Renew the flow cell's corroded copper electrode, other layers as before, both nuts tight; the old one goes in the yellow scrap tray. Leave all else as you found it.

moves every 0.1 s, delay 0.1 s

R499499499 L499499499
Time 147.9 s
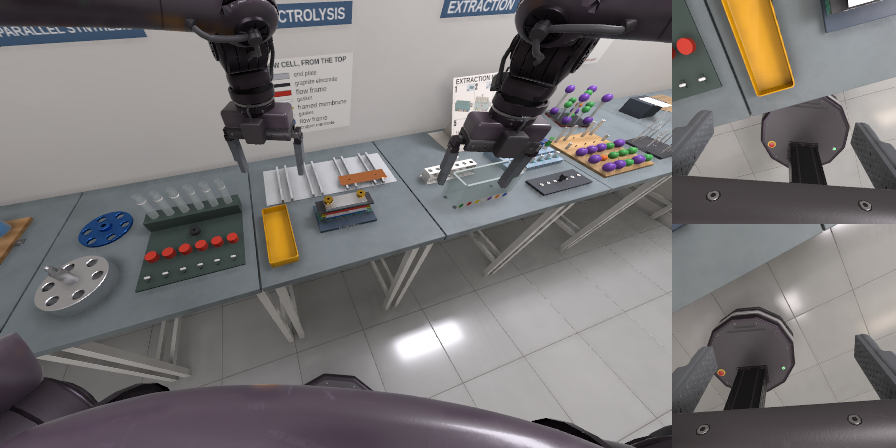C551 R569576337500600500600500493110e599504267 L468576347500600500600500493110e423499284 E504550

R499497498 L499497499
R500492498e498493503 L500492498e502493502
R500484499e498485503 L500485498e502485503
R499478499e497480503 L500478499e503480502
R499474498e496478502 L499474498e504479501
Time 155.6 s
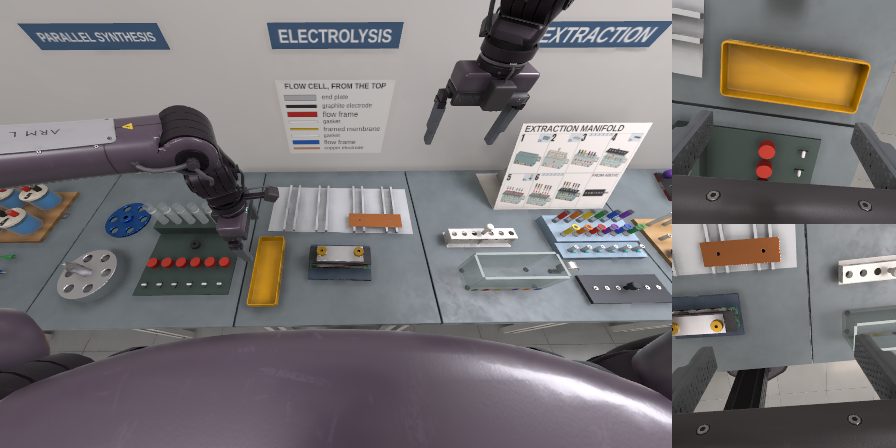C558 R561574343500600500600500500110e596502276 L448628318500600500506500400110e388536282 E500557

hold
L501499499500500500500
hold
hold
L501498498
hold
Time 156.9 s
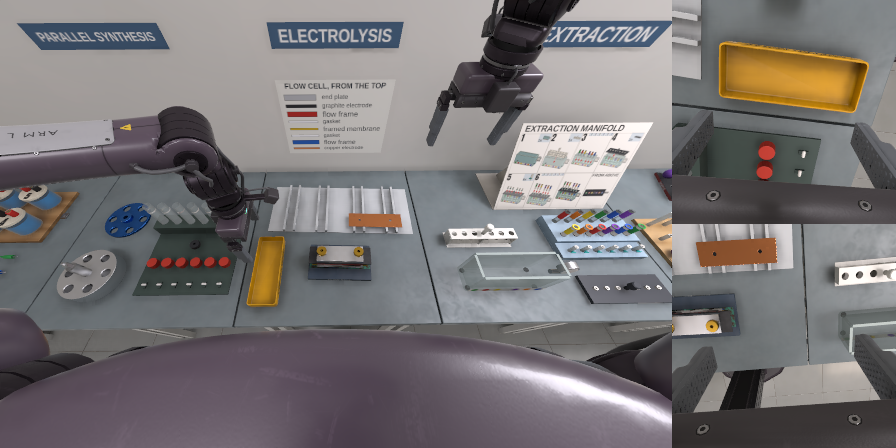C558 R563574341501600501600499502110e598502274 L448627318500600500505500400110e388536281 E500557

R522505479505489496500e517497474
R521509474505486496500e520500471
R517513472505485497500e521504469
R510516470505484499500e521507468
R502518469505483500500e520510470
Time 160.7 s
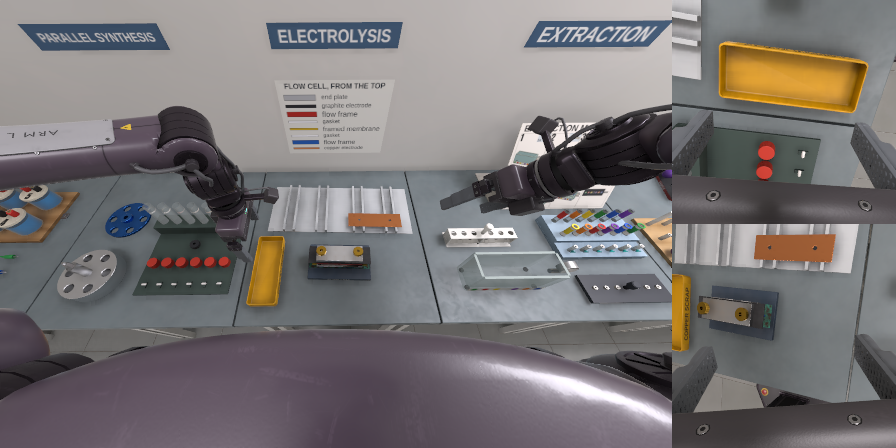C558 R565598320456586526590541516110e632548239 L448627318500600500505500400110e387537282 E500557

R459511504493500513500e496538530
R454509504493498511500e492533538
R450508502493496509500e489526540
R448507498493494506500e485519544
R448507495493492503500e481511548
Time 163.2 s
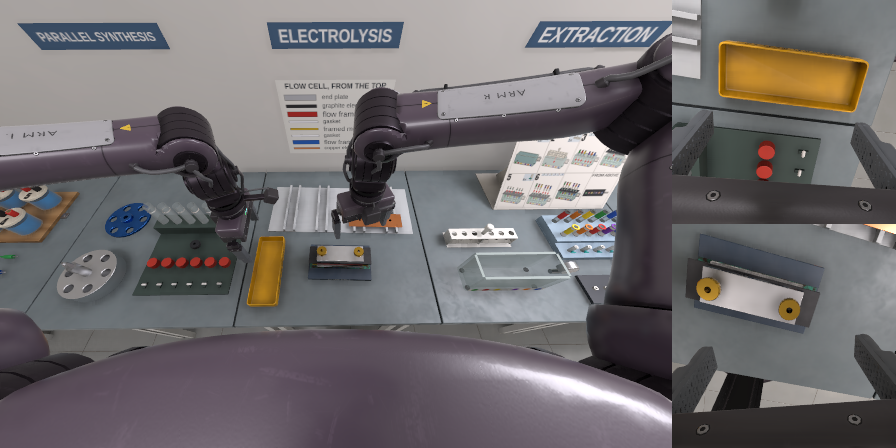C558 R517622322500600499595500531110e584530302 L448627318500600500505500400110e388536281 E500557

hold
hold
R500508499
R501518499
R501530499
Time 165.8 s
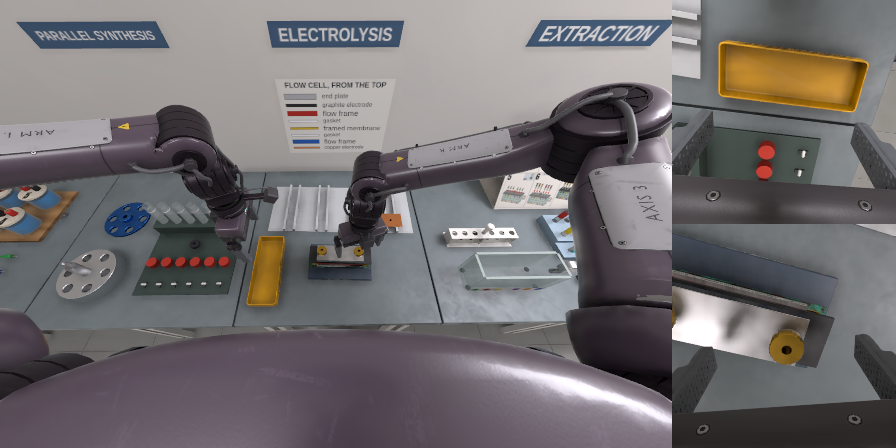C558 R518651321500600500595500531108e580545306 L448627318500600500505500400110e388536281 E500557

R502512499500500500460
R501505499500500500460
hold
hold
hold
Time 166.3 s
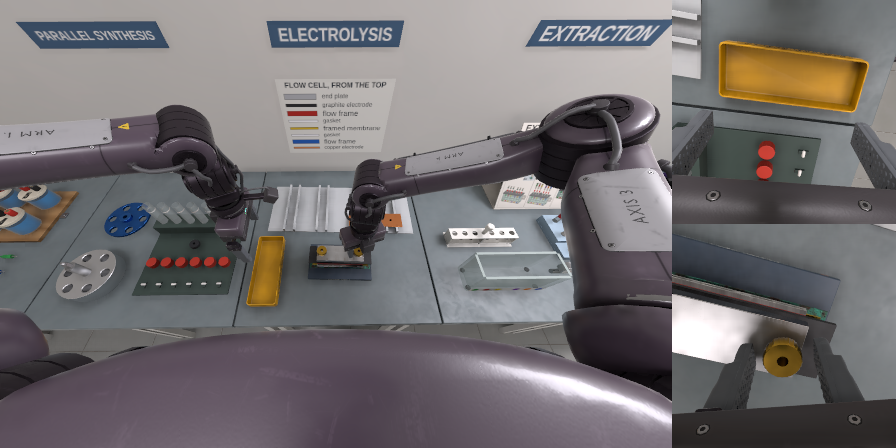C558 R519656321500600500595500531046e580548306 L448627318500600500505500400110e388536281 E500557

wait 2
R501499499500500500460
R501499498500500500460
R500500498500500500460
R500500499
R501499499500500501468
hold
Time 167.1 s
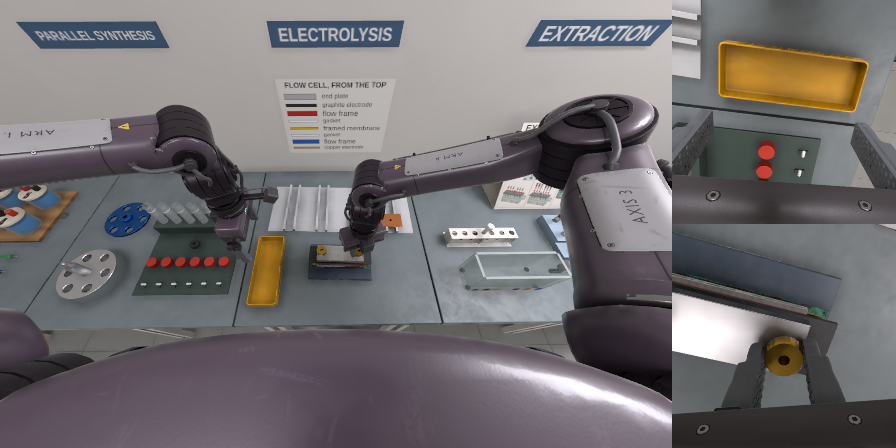C558 R518656321500600500595500531029e580548306 L448627318500600500505500400110e388536281 E500557

R501499499500488500500
R501499499500466500500e492489502
R501499499500450500500
R501499499500446500500
R501499499500446500500e490485501
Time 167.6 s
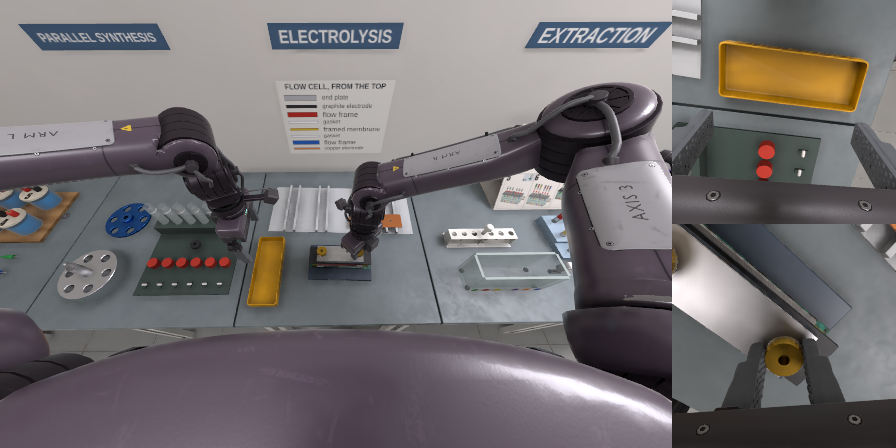C558 R518657321500600500564500576029e578545307 L448628318500600500505500400110e388537282 E500557

R501499499500446500500
R502499500500446500500e494490500
R502499500500446500500e496495500
R502499500500446500500e500499500
R502499500500446500500e501500500
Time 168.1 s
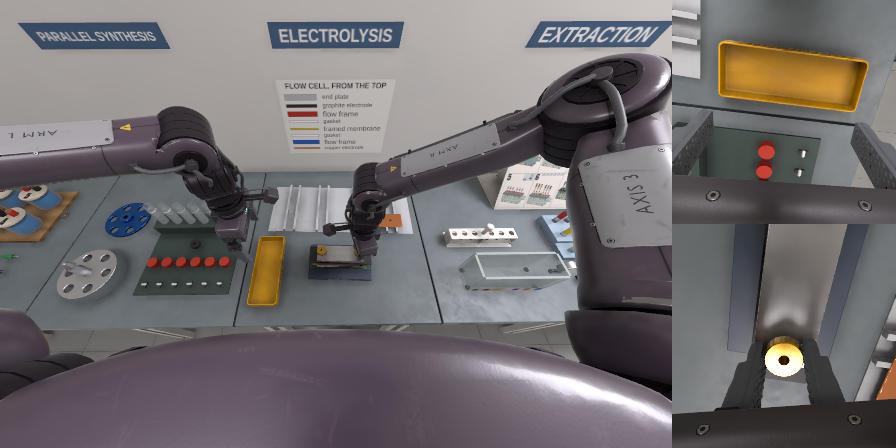C558 R519656321500600500467500594029e574539307 L448627318500600500505500400110e388536282 E500557

R502499500500446500500e500499500
R501499500500446500500e499502501
R501499500500446500500e498501501
R501499500500446500500e501500500
R501499500500446500500e501501500
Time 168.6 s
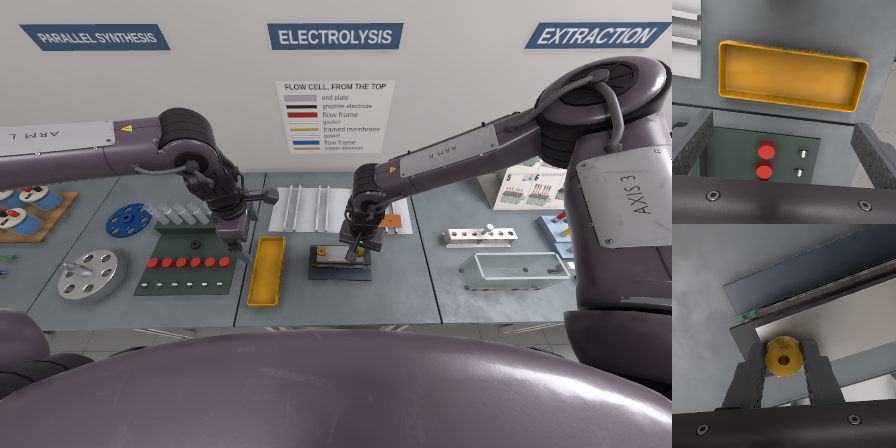C558 R518657321500600500402500519029e574539307 L448628318500600500505500400110e388536282 E500557

R501499500500446500500e500500500
R501499500500446501500e501501500
R501499500500446501500e500499500
R501499500500446501500e500500500
R501499500500446500500e501501500
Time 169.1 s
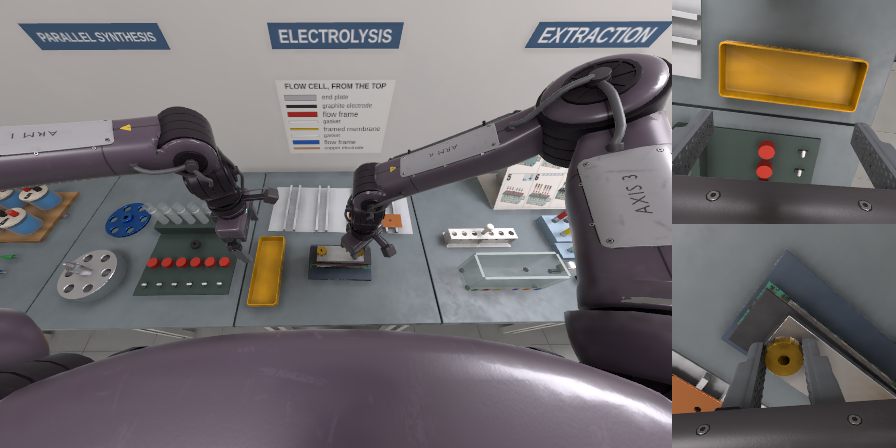C558 R518656321500600500433500425028e574539307 L448627318500600500505500400110e388536282 E500557

R501499500500446500500e501500500
R501499500500446501500e501501500
R501499500500446501500e500499500
R501499500500446500500e501500500
R501499500500446500500
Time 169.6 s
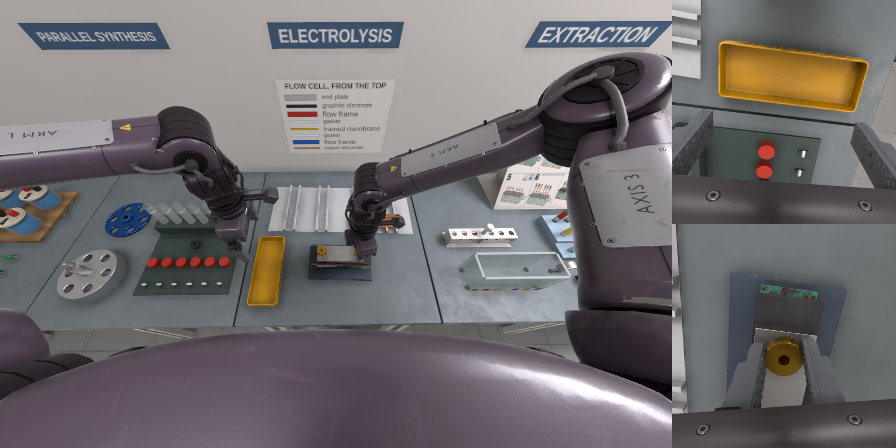C558 R518656321500600500530500405028e574538307 L448627318500600500505500400110e388536282 E500557

R501499500500446500500
R501499500501458500500
R501499499501480500500
hold
hold
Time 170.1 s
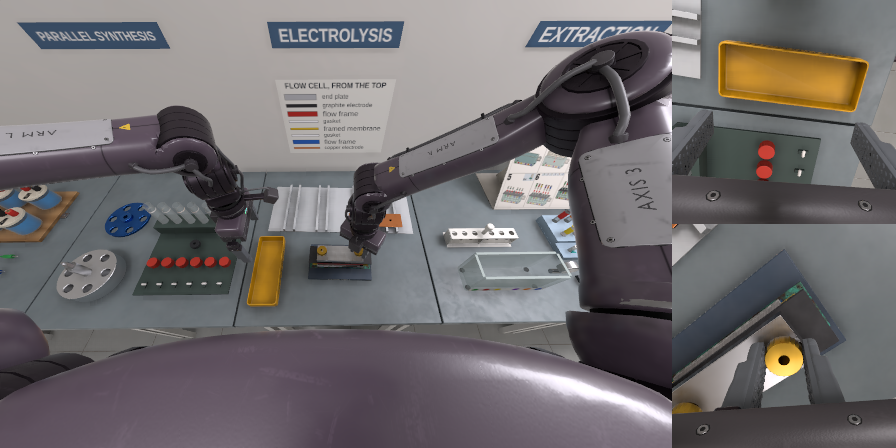C558 R519656321500600500584500446028e571534307 L448627318500600500505500400110e388536281 E500557

R501499499500500500500
hold
hold
R501499499500500500510
R501499499500500500509
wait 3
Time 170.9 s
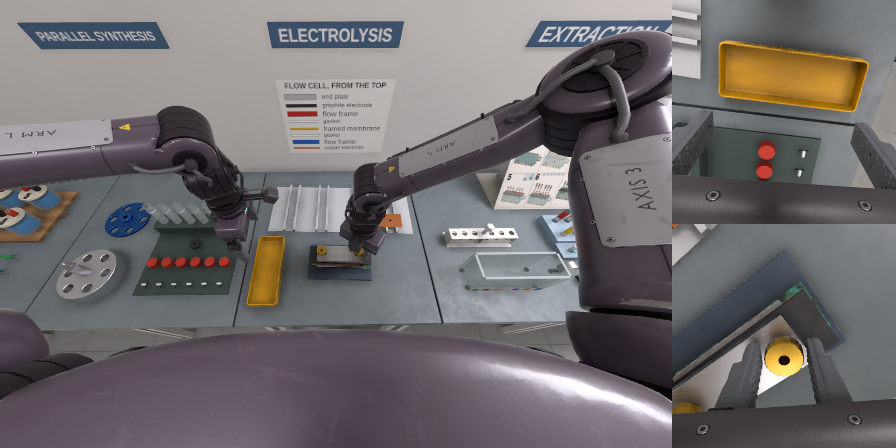C558 R518656321500600500584500446037e571534307 L448627318500600500505500400110e388536281 E500557

hold
R501500499500512500500
R501500499500534500500
R501499499500550500500
R501499499500554500500
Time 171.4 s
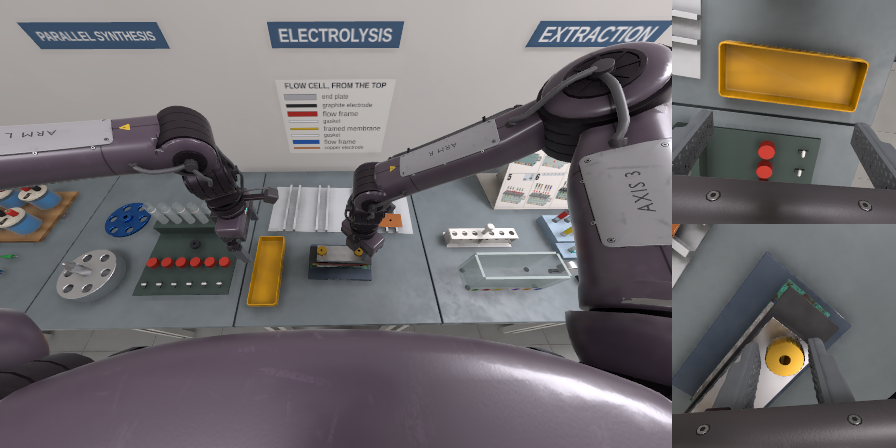C558 R519656321500600500561500421037e573536307 L448627318500600500505500400110e388536281 E500557

R501500499501554500500
R501500499501554500500
R501499499500554500500
R501499499500554500500
R501500499500554500500e506514499
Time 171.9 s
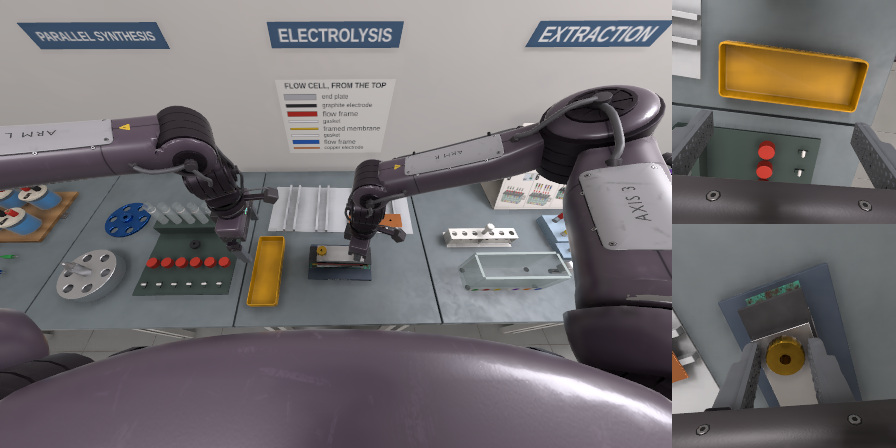C558 R519655321500600500463500407037e579546306 L448627318500600500505500400110e388536281 E500557

R501500499500554500500
R500500499500554500500
R501500499501554500500
R501499499501554500500e505510498
R501499498500553500500
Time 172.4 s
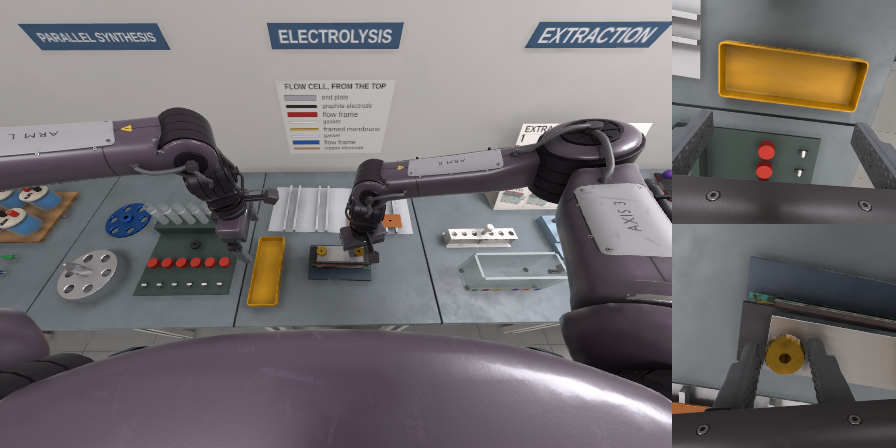C558 R519656321500600500401500485037e583554305 L448628318500600500505500400110e388537281 E500557

R500499498500554500500
R500500499500554500500
R501500499500554500500e502511498
R501499499500554500500e500501500
R501499499500554500500e498499501
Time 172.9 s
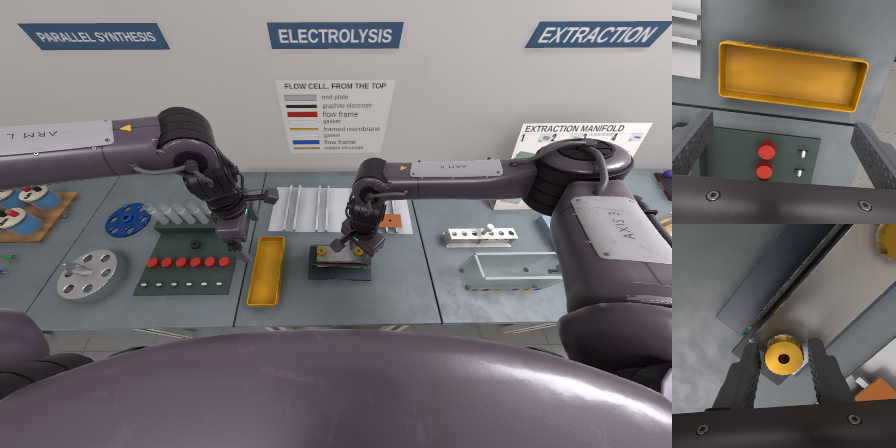C558 R519656321500600500437500578037e585560304 L448628318500600500505500400110e388536281 E500557

R500499499500554500500e498498501
R500500499500554500500e497500501
R501500499500554500500e500501500
R501500498500554500500e500501500
R501499499500554500500e499502500
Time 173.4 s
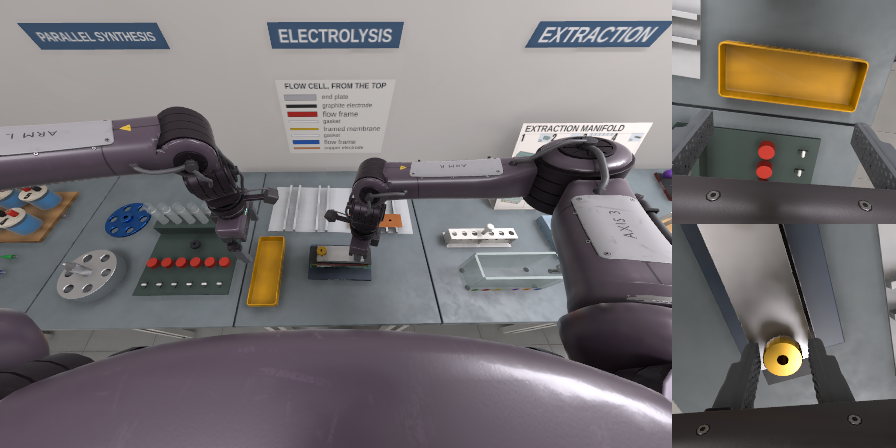C558 R519656321500600500535500594037e585560304 L448627318500600500505500400110e388536281 E500557

R501499499500554500500e498498501
R501499499500554500500
R500499499500541500500
R501500499500520500500
hold
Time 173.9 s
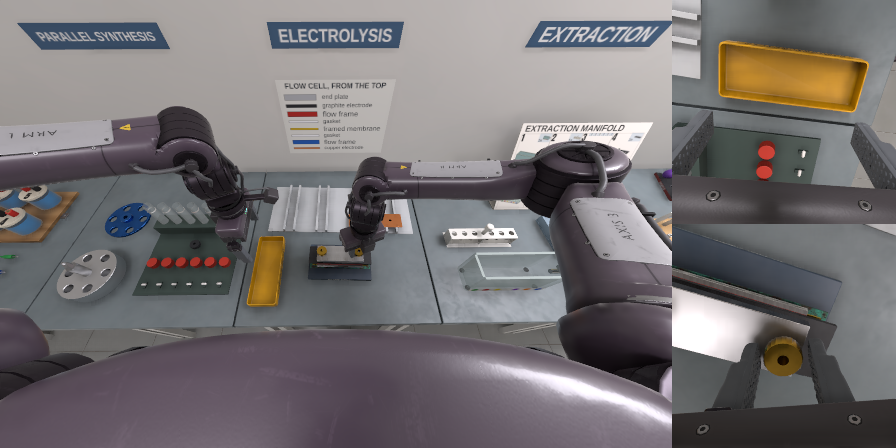C558 R518656321500600500595500533037e585561304 L448627318500600500505500400110e388536281 E500557

hold
R501499499500500500463
hold
R500499499
Re498498501
hold
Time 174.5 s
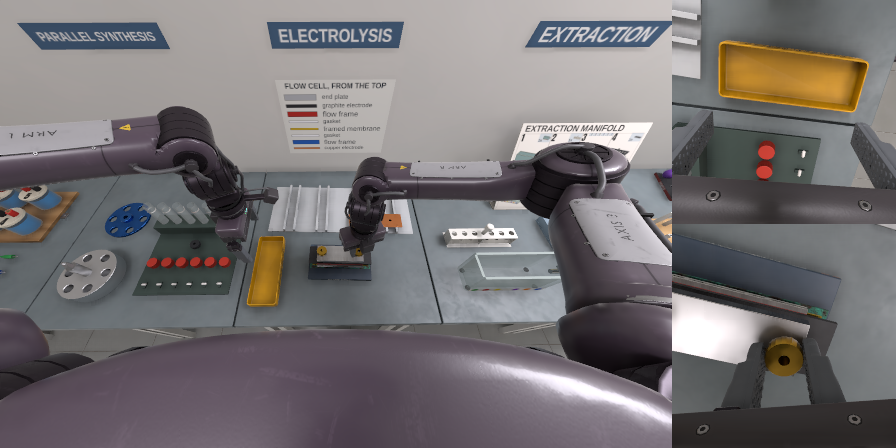C558 R518656321500600500595500531029e585562304 L448627318500600500505500400110e388536281 E500557

hold
R501499499500496500500
R501499499500476500500
R501499499500456500500e496489503
R501499499500448500500
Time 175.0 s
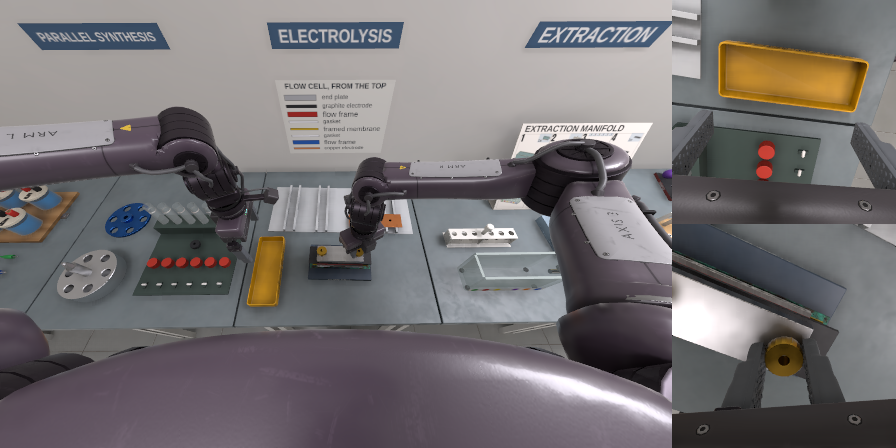C558 R518656321500600500584500554029e585561304 L448627318500600500505500400110e388536281 E500557

R501499499500446500500
R501499499500446500500e494486503
R501499499500446500500
R502499499500446500500
R502499499500446500500e495487502
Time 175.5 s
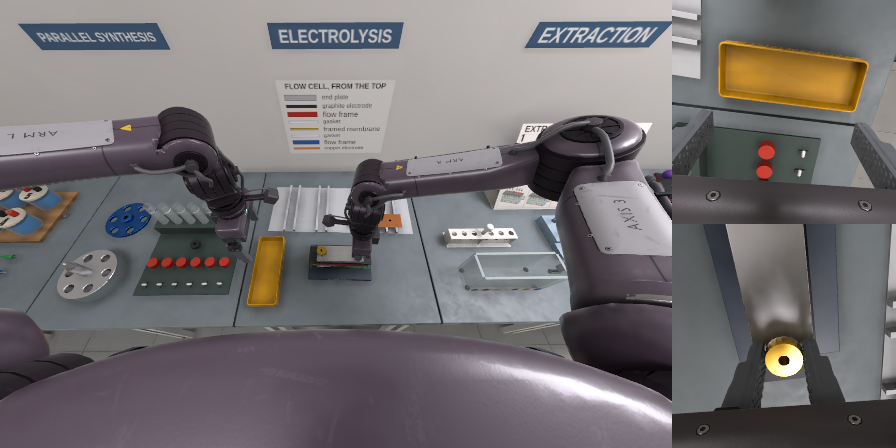C558 R518656321500600500497500600029e582553306 L448628318500600500505500400110e388537282 E500557

R502499499500446500500
R502499499500446500500e492484502
R501499500500446500500
R501499500500446500500
R501499500500446500500e490485501
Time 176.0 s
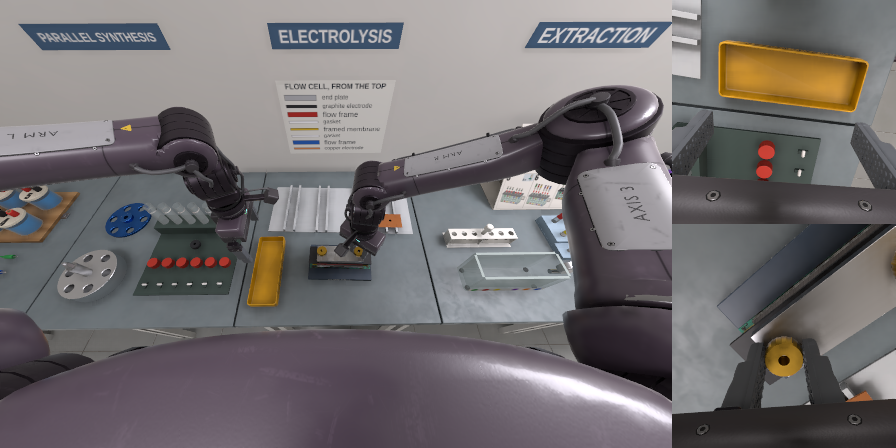C558 R518656321500600500413500549029e579546307 L448628318500600500505500400110e388537282 E500557

R501499500500446500500
R501499500500446500500
R501499500500446500500e492492501
R501499500501446500500e497495500
R501499500501446500500e499500500
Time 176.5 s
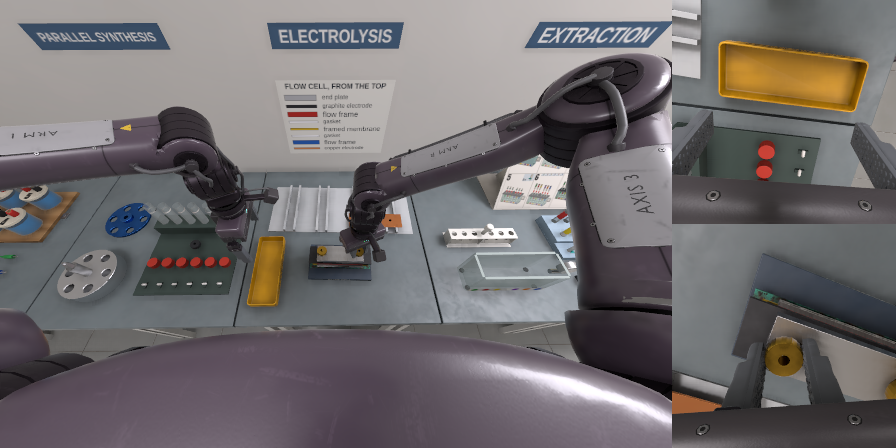C558 R519656321500600500414500450029e574539307 L448628318500600500505500400110e388537282 E500557

R501499500500446500500e501501500
R501499500500446500500e497500501
R501499500500446500500e501500500
R500499499500446500500e500500500
R500499499500446500500e500500500
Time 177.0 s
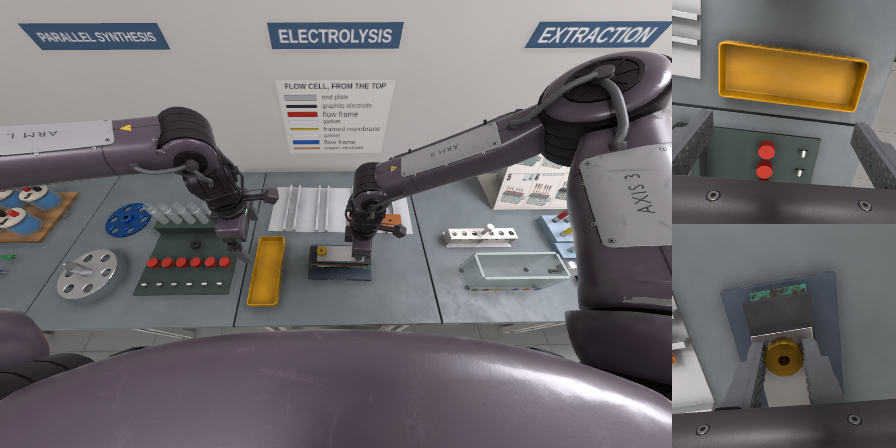C558 R519655321500600500499500400029e574538307 L448627318500600500505500400110e388536282 E500557

R500499499500445500500e499502501
R500499499500445500500e498500501
R501499499500450500500
R501499499500469500500
hold
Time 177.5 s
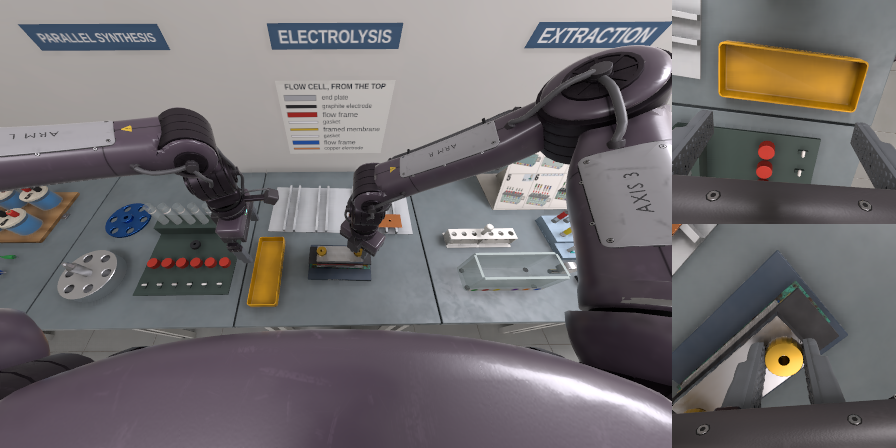C558 R518656321500600500582500443029e573537307 L448628318500600500505500400110e388537281 E500557

hold
R501499499500500500500
hold
R501499499500500500510
R501499499500500500508
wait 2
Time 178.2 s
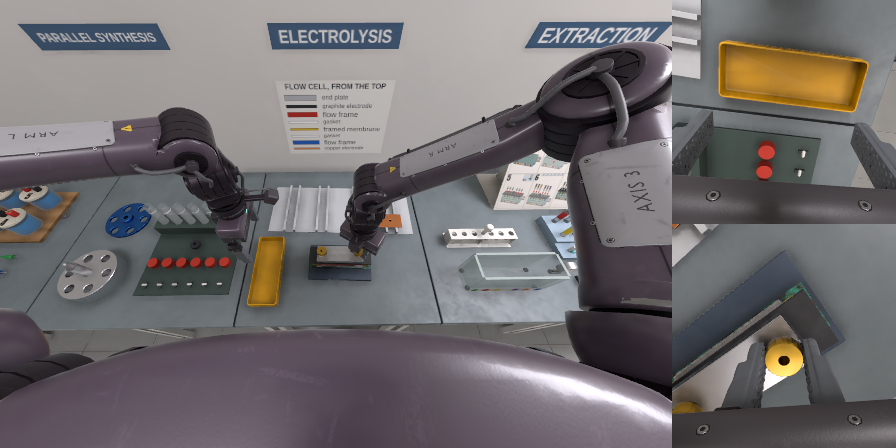C558 R518656321500600500584500446032e572536307 L448628318500600500505500400110e388537281 E500557

R501499499500504500500
R501500499500523500500
R501500498500543500500
R501499498500552500500
R501499499500554500500
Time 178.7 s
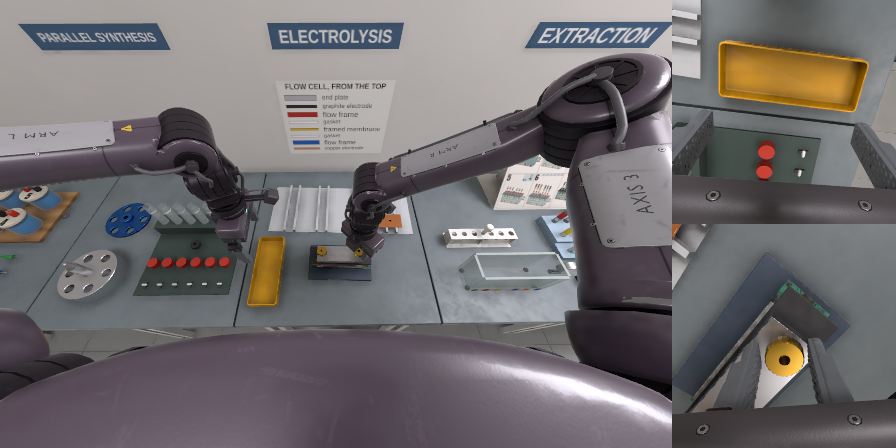C558 R519656321500600500561500421037e575539307 L448628318500600500505500400110e388537281 E500557

R501500499500554500500
R501500499500554500500
R500500499501554500500e507514499
R500499499501554500500
R501499499500554500500
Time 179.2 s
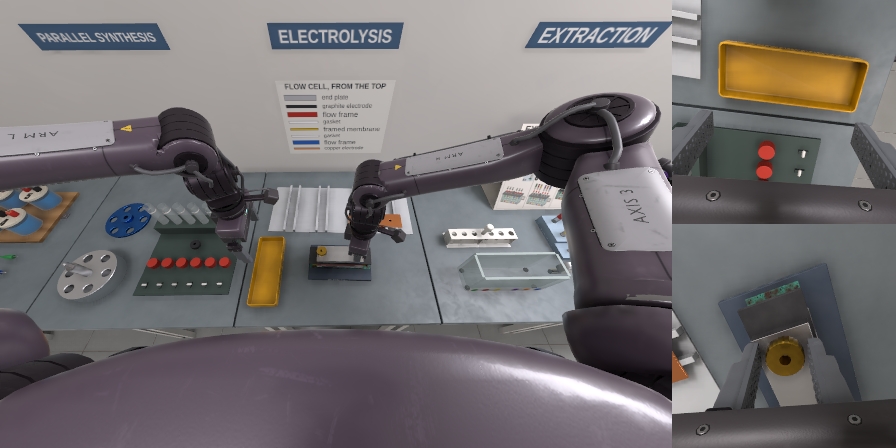C558 R518656321500600500463500407037e580548306 L448628318500600500505500400110e388537281 E500557

R501500499500554500500
R500500499500554500500e502513499
R501499499500554500500
R501499499501554500500
R501500498500554500500
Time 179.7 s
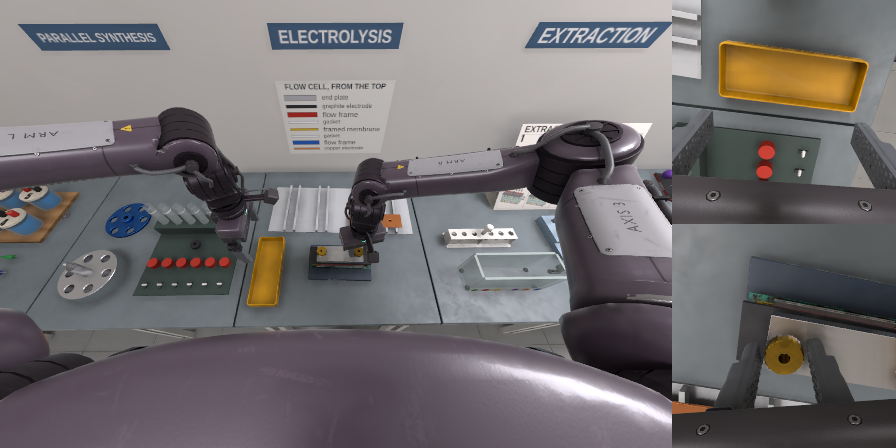C558 R518656321500600500401500485037e583556305 L448628318500600500505500400110e388537281 E500557

R501500498500554500500e503511498
R501499499500554500500e501507499
R500499499500553500500e497501501
R500499499500554500500
R500499499500554500500e498498501
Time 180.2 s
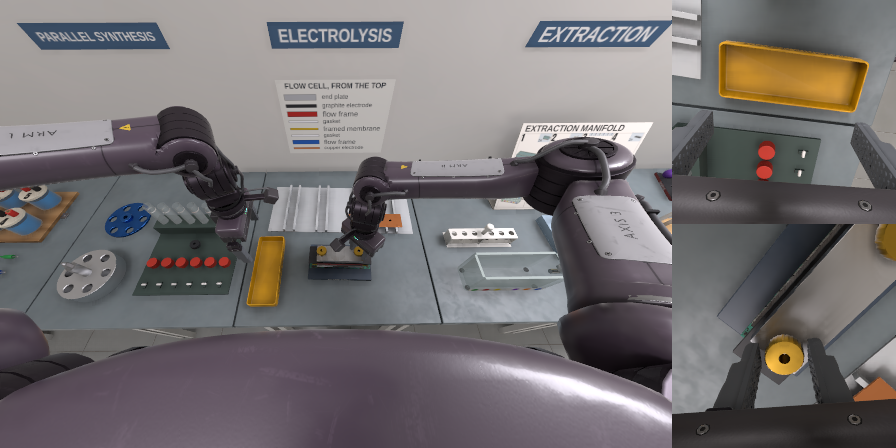C558 R518656321500600500437500577037e585560304 L448627318500600500505500400110e388536281 E500557

R501500499500554500500e499496501
R501499499500554500500e498498501
R501500498500554500500e500501500
R501499499500554500500e499502500
R501500499500550500500e497500501
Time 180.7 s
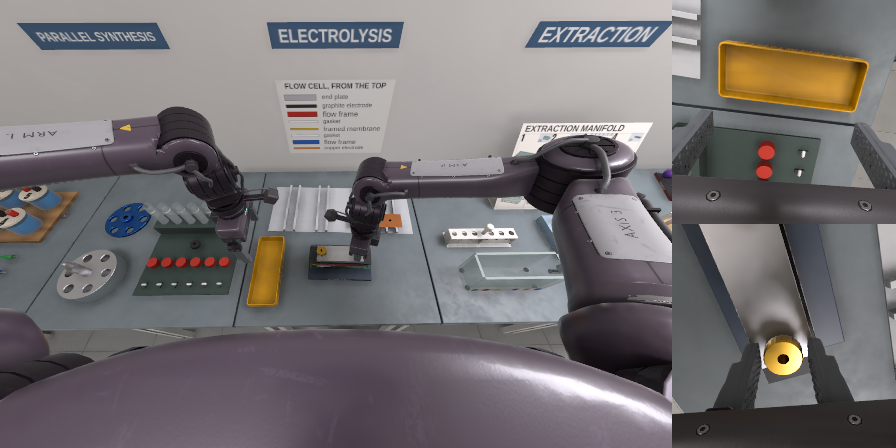C558 R518656321500600500535500594037e585560304 L448627318500600500505500400110e388536281 E500557

R501500499500531500500
R500499499500511500500
hold
hold
R501499499500499500463
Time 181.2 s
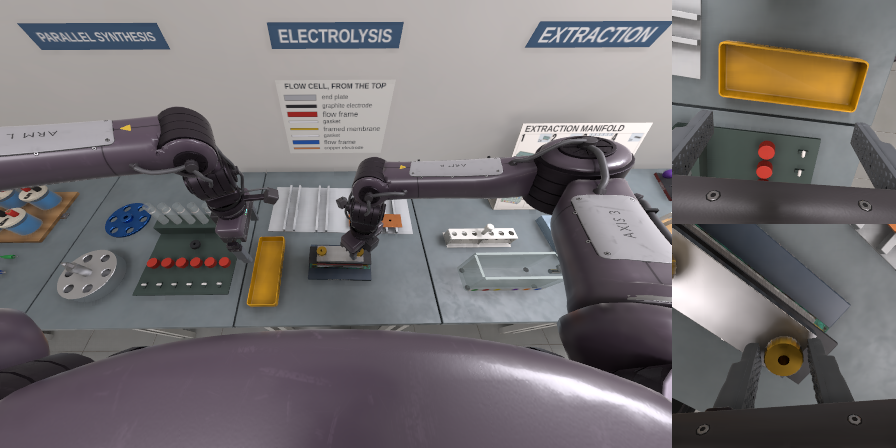C558 R518656321500600500575500566037e585560304 L448627318500600500505500400110e388536281 E500557

hold
hold
R501500499
R501500499500496500500
R501500499500477500500e497493502
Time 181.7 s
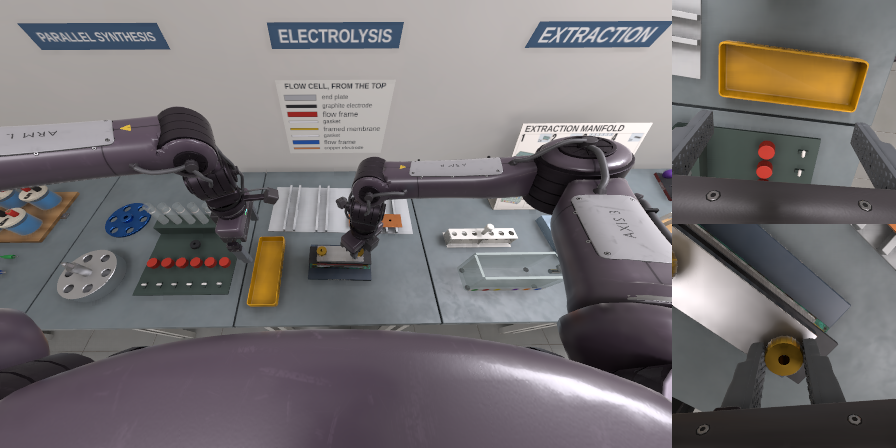C558 R518656321500600500574500567029e585560304 L448627318500600500505500400110e388536281 E500557

R502500499500457500500
R502500499500448500500
R502500499500446500500e494486503
R502500499500446500500
R502500499500446500500
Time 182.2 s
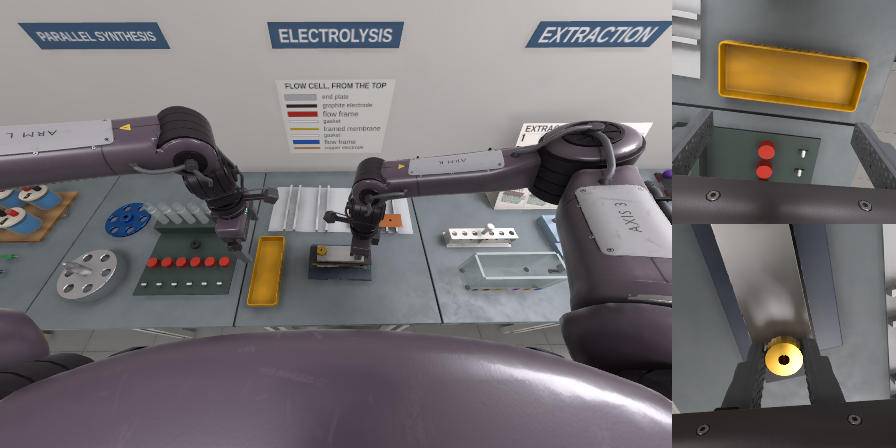C558 R518655321500600500497500600029e582552306 L448627318500600500505500400110e388536281 E500557

R502500499500446500500e494487502
R502500499500446500500
R502500499500446500500e491485502
R502500500500446500500
R501500500500446500500
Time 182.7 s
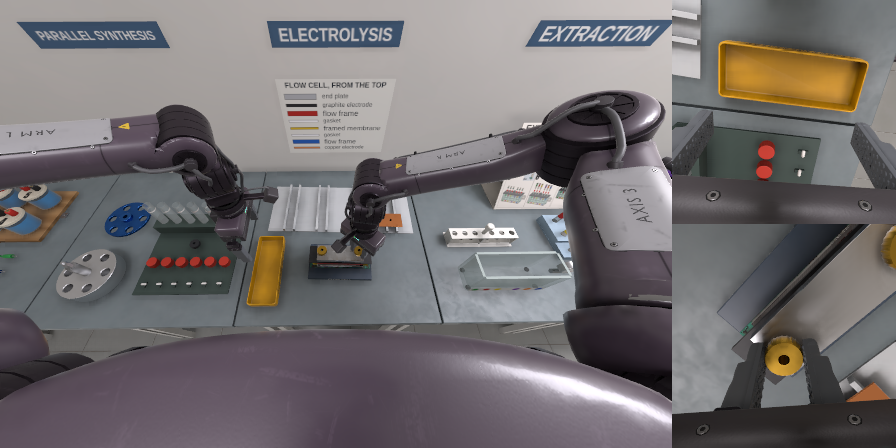C558 R518655321500600500418500558029e580546307 L448627318500600500505500400110e388536282 E500557

R501500500500446500500e490484501
R501500500500446500500
R501500500500446500500
R501500500500446500500e497494500
R501500500500446500500e500503501
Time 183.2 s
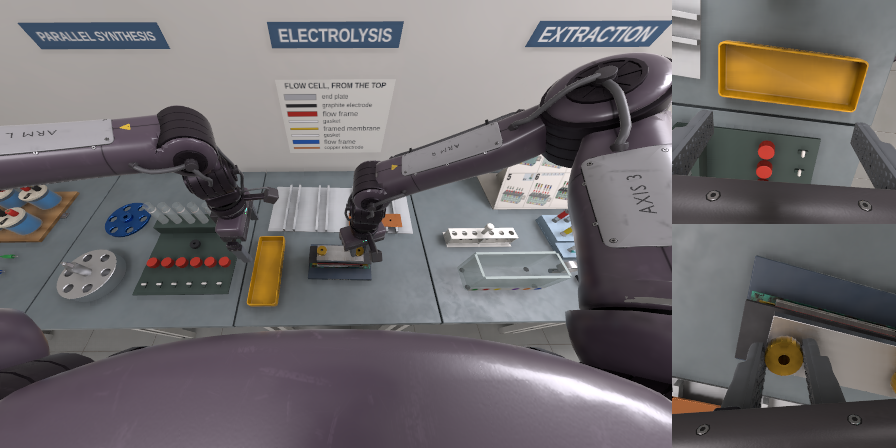C558 R518655321500600500409500459029e574538307 L448627318500600500505500400110e388536282 E500557

R501500500500446500500
R501500500500446500500e501500500
R501500499500446500500e502503500
R501500499500446500500e502501500
R501500499500446500500e499502501
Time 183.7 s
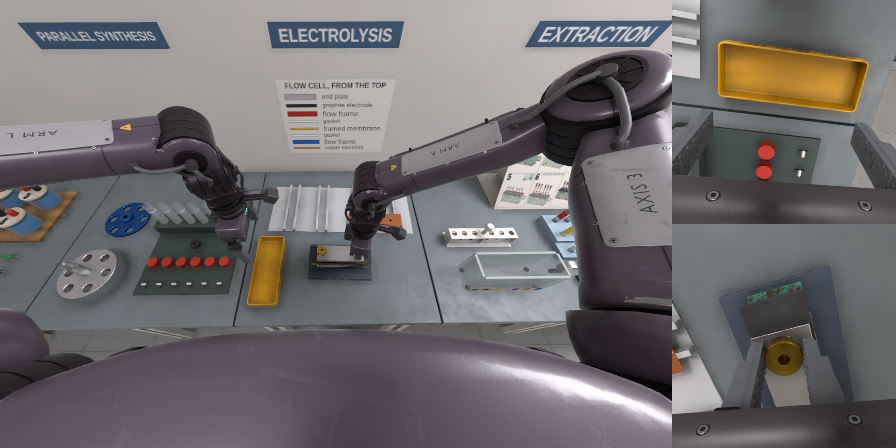C558 R519655321500600500489500401029e574538307 L448627318500600500505500400110e388536282 E500557

R501500499500446500500e498500501
R501500499500446500500
R501500499500449500500
R501500499500469500500
R501500499500490500500
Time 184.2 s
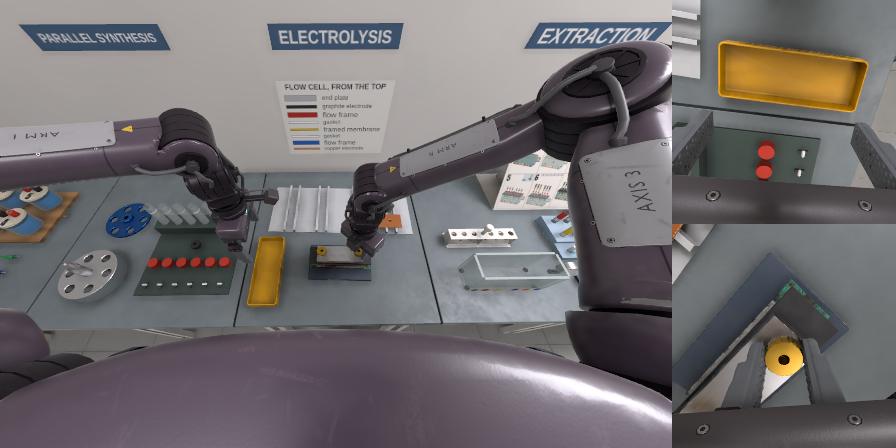C558 R518656321500600500579500439029e572535307 L448628318500600500505500400110e388537282 E500557

hold
hold
R501500499500500500510
R501500499500500500508
hold
hold
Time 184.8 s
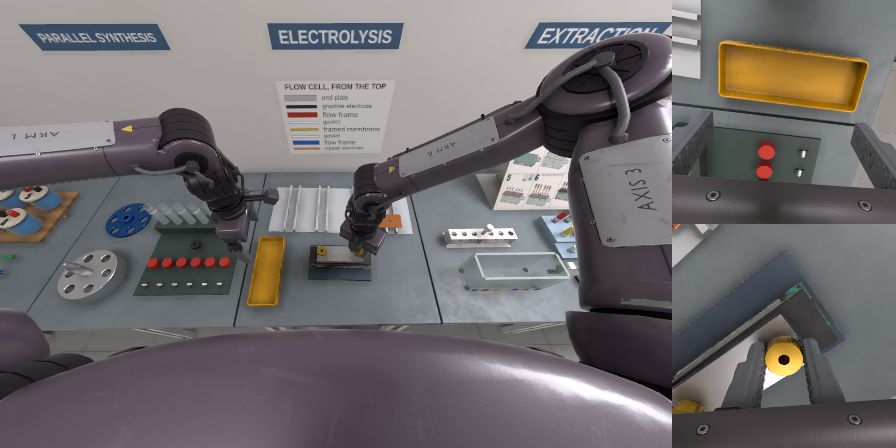C558 R519656321500600500584500446029e571535307 L448628318500600500505500400110e388537282 E500557

hold
hold
R501499499500512500500
R501499499500534500500
R501500499500549500500
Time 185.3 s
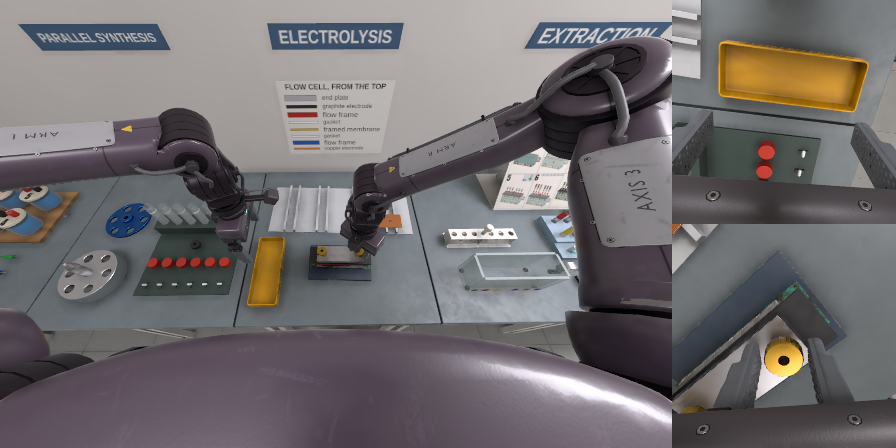C558 R519656321500600500575500434037e572535307 L448628318500600500505500400110e388537281 E500557

R501500499500554500500
R501499499500555500500
R501499499501554500500
R501500499501554500500e509514499
R500500499500554500500
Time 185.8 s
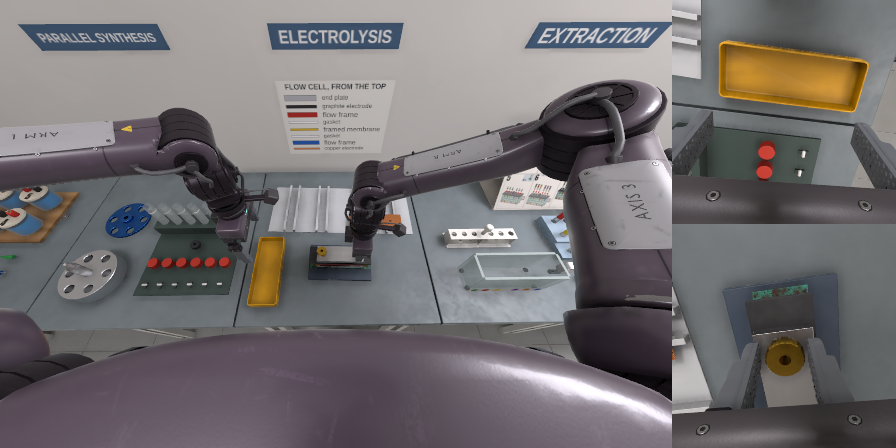C558 R519656321500600500482500402037e578544307 L448628318500600500505500400110e388537281 E500557

R500499498500553500500
R501499499500554500500
R501500499500554500500e505513499
R501500499501554500500
R501500499501554500500
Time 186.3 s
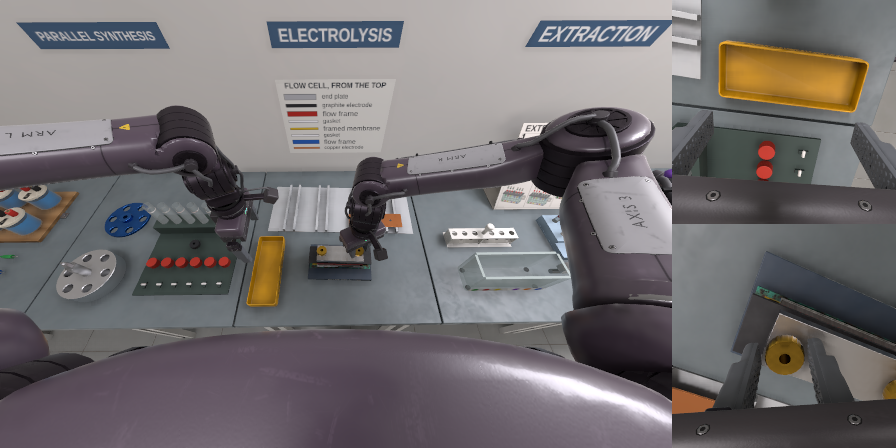C558 R518655321500600500406500465037e582551306 L448627318500600500505500400110e388536281 E500557

R500499499500554500500
R501499498500554500500e503512498
R501500499500554500500
R501500499500554500500e502510498
R501500499500554500500e500500500
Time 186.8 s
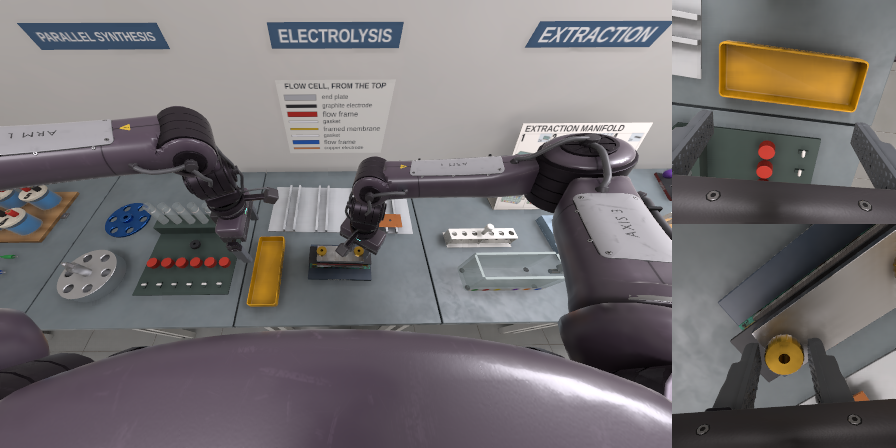C558 R519655321500600500422500563037e585559304 L448627318500600500505500400110e388536281 E500557

R500499499500553500500
R500499499500554500500e498499501
R501500498500554500500e498498501
R500499499500554500500e497500501
R501499499500554500500e497500501
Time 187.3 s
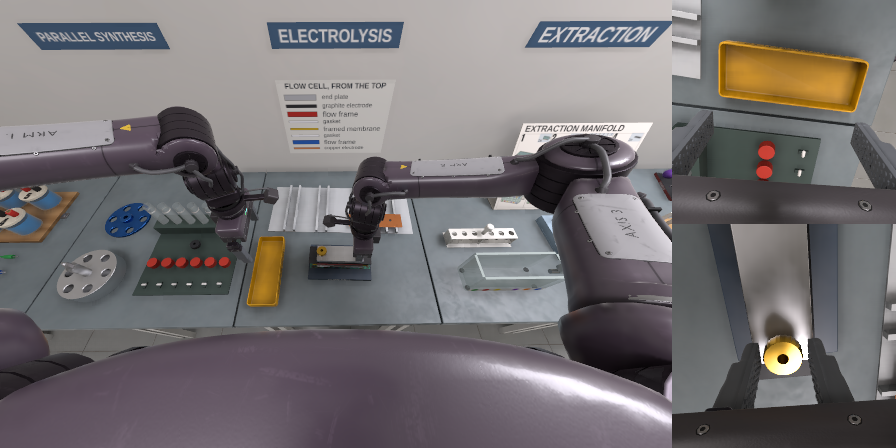C558 R518655321500600500515500599037e585559304 L448627318500600500505500400110e388537281 E500557

R501499499500554500500
R501500499500542500500e500501500
R501500498500520500500
hold
hold
